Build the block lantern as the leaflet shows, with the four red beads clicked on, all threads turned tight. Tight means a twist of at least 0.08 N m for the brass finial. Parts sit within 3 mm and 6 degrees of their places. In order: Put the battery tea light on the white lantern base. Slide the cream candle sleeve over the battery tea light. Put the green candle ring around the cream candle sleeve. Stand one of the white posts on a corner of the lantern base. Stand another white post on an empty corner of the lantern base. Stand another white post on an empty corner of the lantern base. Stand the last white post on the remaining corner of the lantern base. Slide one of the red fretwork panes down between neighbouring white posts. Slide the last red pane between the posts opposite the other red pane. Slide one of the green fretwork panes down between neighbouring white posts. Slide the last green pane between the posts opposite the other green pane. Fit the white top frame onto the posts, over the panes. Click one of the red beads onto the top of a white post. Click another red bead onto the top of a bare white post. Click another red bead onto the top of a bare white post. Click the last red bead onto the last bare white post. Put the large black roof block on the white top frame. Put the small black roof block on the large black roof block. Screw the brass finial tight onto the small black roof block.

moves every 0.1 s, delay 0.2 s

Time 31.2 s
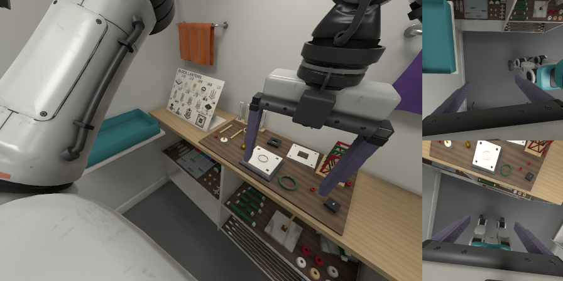C539 R533559294500600500583500444128e588502239 L403546312500600500583500444128e480492309 E534539

L500500500 B500500577
B500500574
B500500569
B500500563
B500500557
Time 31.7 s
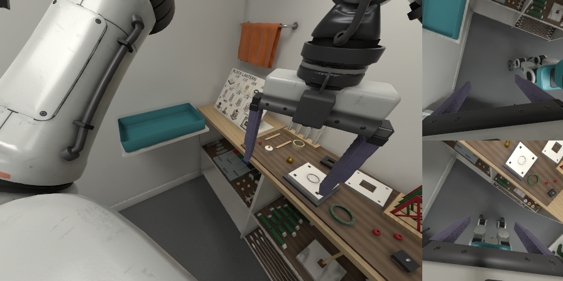C539 R533559294500600500583500444128e588502239 L403546312500600500583500444128e480492309 E534539

B500500551
R501500500 B500500543
L501500500 B500500534
B500500525
L501500501 B500500516
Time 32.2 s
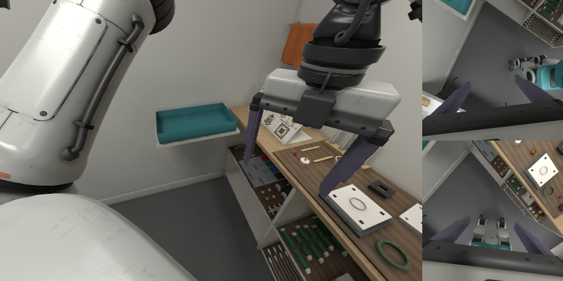C539 R533559294500600500583500444128e587502241 L403546312500600500583500444128e478492309 E534539

R501500500 L501500501 B500500507
B505500501
B516500499
B529500500
B540500500
